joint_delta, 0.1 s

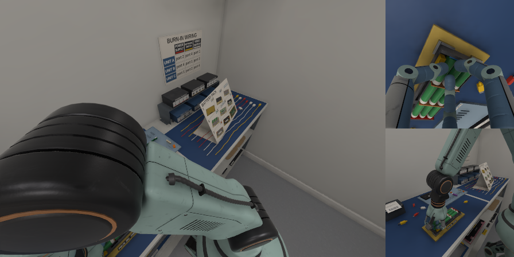R joints -54 28 117 -34 28 83, 291 357 44, 20 0 -98, 98 0 20, 15, tips 0 -11 143, 14 9 146, -16 9 146. Torso joints 286. Base. Camera 26 148 680, 47 -53 -70, -75 -66 0

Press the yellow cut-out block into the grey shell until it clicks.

R499489500509511490509t500487506i501501501m500500500 B500500500
